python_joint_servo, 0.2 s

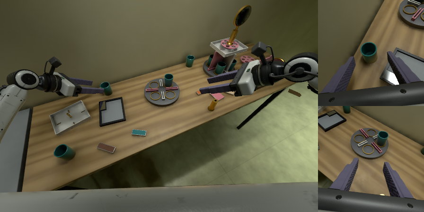R joints 53 72 -60 114 -89 44 -18, 510 -208 183, 45 57 -68, 78 -62 0, 62. L joints 25 44 -17 87 70 -61 148, 603 300 94, 56 -44 -70, -62 -78 0, 80. Torso joints 383. Base. Camera 143 -2 561, 58 -2 -81, -3 -100 0
right.servo_j([0.932, 1.252, -1.051, 1.985, -1.552, 0.768, -0.315])
right.gripper.move(0.062)
left.servo_j([0.444, 0.773, -0.300, 1.523, 1.229, -1.067, 2.586])
left.gripper.move(0.080)
torso.move(0.383)
base.move(0.000, 0.000, 0.000)

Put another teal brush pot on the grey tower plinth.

left.servo_j([0.456, 0.758, -0.309, 1.499, 1.208, -1.058, 2.593])
